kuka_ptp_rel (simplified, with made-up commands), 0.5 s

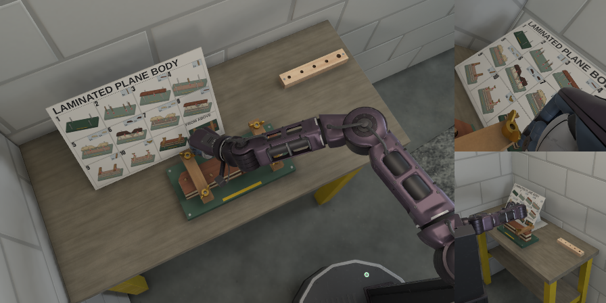R joints 75 78 -95 78 33 -41 83, 525 -577 133, 25 -16 -95, 66 -70 29, 0, tips 18 36 68, 16 34 102, 5 36 63, -9 34 55, -19 33 51. Torso joints 721. Base. Camera 529 -176 1177, -8 -34 -94, -98 20 1

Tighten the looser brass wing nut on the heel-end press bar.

PTP_REL {A1 -0.21, A2 0.45, A3 2.95, A4 16.14, A5 -5.01, A6 -14.61, A7 7.27}
SET_index({index_x -4.8, index_y 20.2, index_z 11.4})
SET_base({forward -0.2, left -0.1, turn_left -0.11})
